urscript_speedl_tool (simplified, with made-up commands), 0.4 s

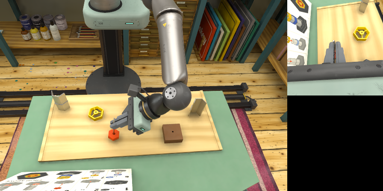R -61 563 325, -77 64 -3, -4 0 100, 3. Camera 1401, 4 78 62, 100 -5 0

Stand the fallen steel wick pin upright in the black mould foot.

speedl(in_tool([0.031, 0.000, -0.028, 0.08, -0.01, -0.07]), a=5)
rq_move(255)
